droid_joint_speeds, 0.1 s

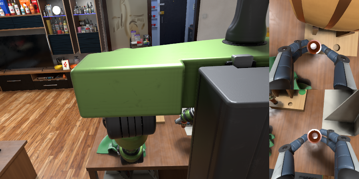R joints -19 0 131 32 -91 96, 508 -34 941, 61 7 -79, 19 -98 6, 29, tips 0 -23 145, 12 23 146, -12 23 146. L joints 8 24 88 44 -91 81, 700 223 870, 47 -2 -88, -1 -100 2, 30, tips 0 24 146, 12 -23 146, -12 -22 146. Torso joints 558. Base. Camera -288 182 1552, 89 5 -44, 3 -100 -6

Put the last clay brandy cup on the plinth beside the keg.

[0.00, 0.00, 0.00, 0.00, 0.00, 0.00, 0.89, 0.000, 0.000, 0.000, 0.000, 0.000, 0.000, 0.000, 0.000, 0.000, 0.00, -0.02, -0.05, 0.00, 0.04, -0.05, 0.88, 0.000, 0.000, 0.000, 0.000, 0.000, 0.000, 0.000, 0.000, 0.000, 0.000, 0.000, 0.000, 0.00]
